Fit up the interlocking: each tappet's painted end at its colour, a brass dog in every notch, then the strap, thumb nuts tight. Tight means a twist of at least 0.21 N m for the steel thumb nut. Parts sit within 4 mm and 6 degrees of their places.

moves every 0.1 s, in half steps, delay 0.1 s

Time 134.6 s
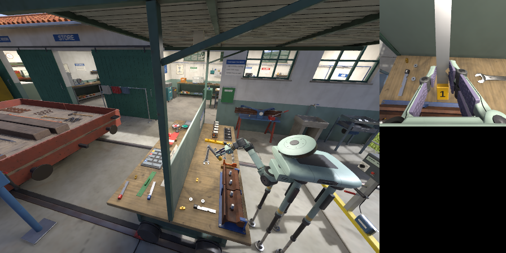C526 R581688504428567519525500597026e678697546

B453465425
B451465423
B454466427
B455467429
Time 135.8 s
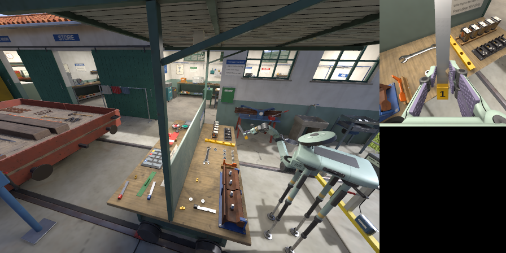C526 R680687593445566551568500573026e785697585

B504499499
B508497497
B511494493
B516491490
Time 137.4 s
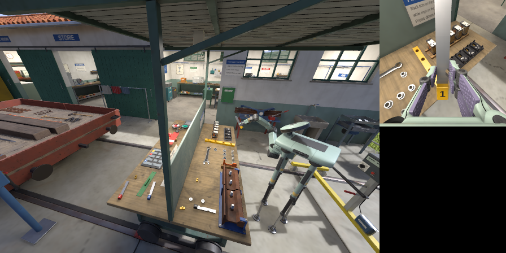C526 R693687674457567561582500558026e794697644

B558469467
B558469466
B561467465
B562467465
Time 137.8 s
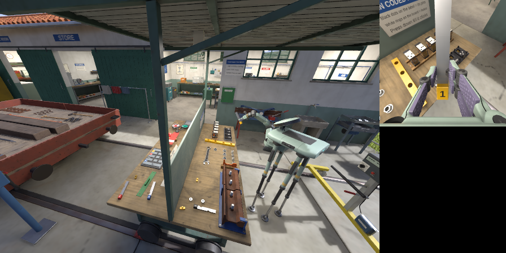C526 R706688713463567565587500549026e804697673

B564466464
B564465463
B565465462
B564465463
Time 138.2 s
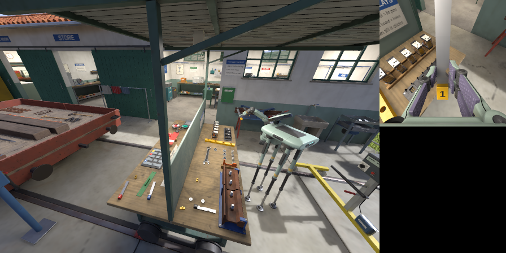C526 R726688755471567569592500539026e818697704

B565465463
B567464462
B565465463
B565465462
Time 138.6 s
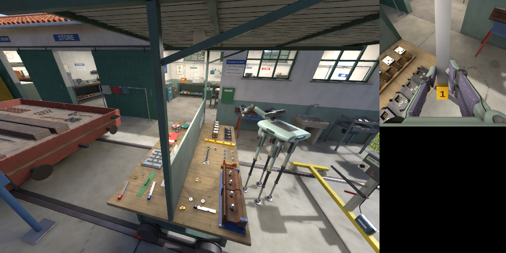C526 R749688794479567572596500528026e836697733

B563466464
B563466464
B561467465
B560468465
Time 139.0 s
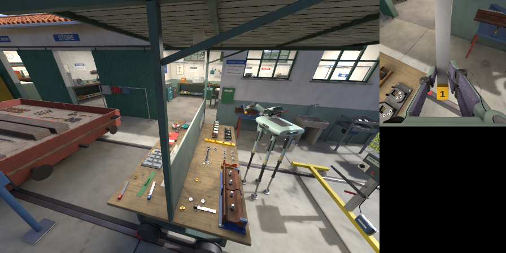C526 R777688829487567573598500517026e855697759

B559469466
B557470468
B555471469
B551473471
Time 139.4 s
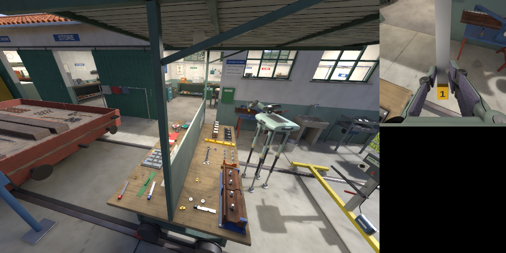C526 R804688858494567574600500508026e875697780

B549474472
B546475474
B542478476
B540479477
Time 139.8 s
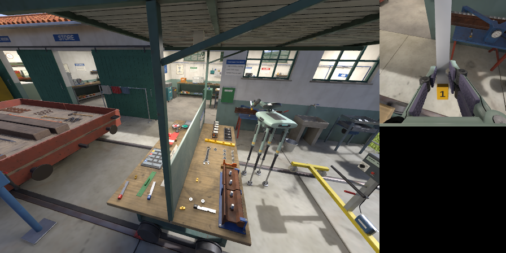C526 R828688879500567575600500500026e893697796

B537481479
B532484482
B528485484
B524487486
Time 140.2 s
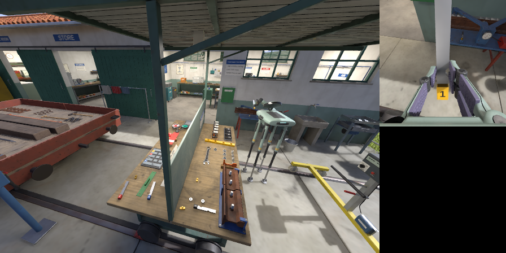C526 R847688893505567574600500494026e907697806

B521490488
B517492490
B512494493
B508495495
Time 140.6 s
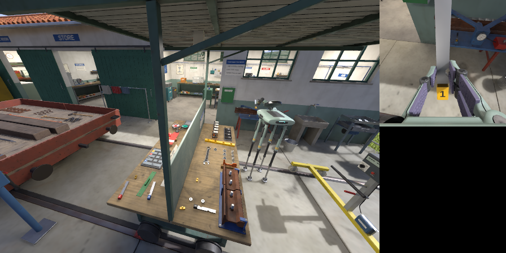C526 R857688900507567574600500491026e914697811

B504498498
hold
hold
hold
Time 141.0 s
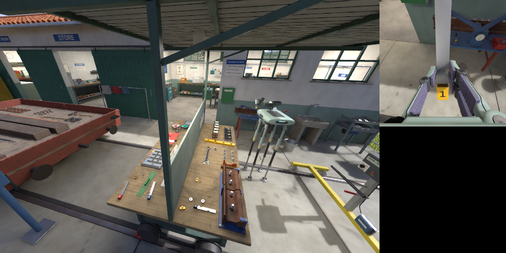C526 R858687900507567574600500490026e915697812

hold
hold
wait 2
B502499502
B505498504
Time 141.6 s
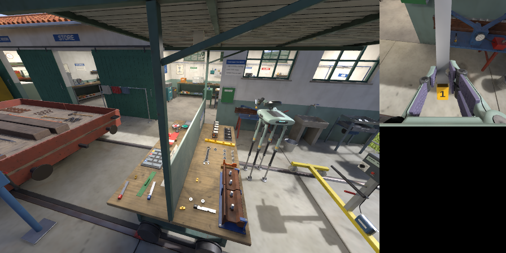C526 R858687900507567574600500490026e915697812

B509497508
B513496511
B518494514
B521492517
